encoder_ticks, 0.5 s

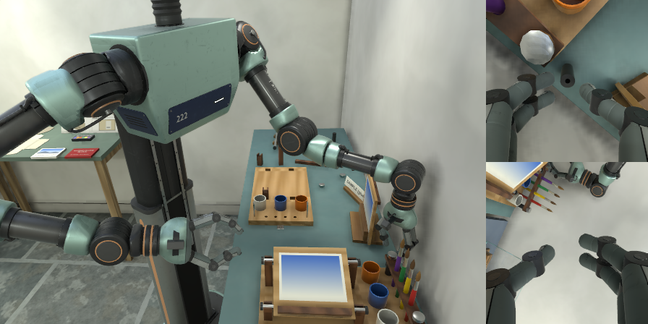R joints -56 62 135 -156 -12 159, 344 -182 310, 70 69 -19, -23 47 85, 26, tips 0 -22 146, 12 21 147, -12 21 147. L joints 32 0 55 0 -88 -18, 582 237 80, 0 0 -100, -95 31 0, 26, tips 0 22 145, 12 -21 147, -12 -21 147. Torso joints 865. Base. Camera 678 -563 767, -54 69 -48, 81 58 -6
1416,2751,3584,269,1908,3856,26,0,-22,146,12,21,147,-12,21,147,2417,2048,2673,2049,1052,1841,26,0,22,145,12,-21,147,-12,-21,147,865,0,0,2048

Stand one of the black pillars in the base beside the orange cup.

1416,2751,3584,269,1909,3857,26,0,-22,146,12,21,147,-12,21,147,2417,2049,2646,2050,1080,1842,26,0,22,145,12,-21,147,-12,-21,147,865,0,0,2048
